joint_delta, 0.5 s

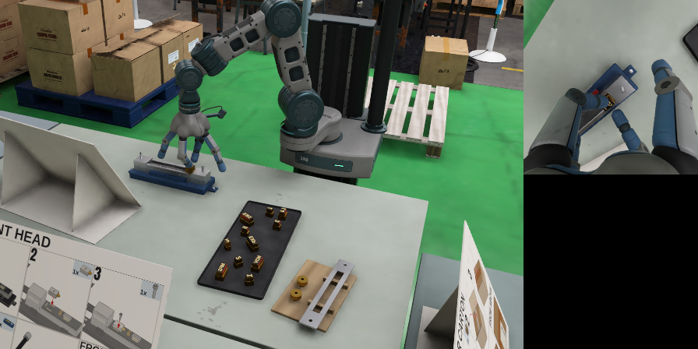R joints 11 48 8 120 0 51 -57, 391 -303 936, 0 0 -100, 100 -3 0, 15, tips 0 -18 155, 97 0 156, 0 16 154, -98 0 155. Torso joints 583. Base. Camera 1657 306 1703, -83 -26 -50, -32 95 4

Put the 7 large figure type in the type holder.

R367496384578501539659513t500495501i522500486m500508503r478500486 B500500500
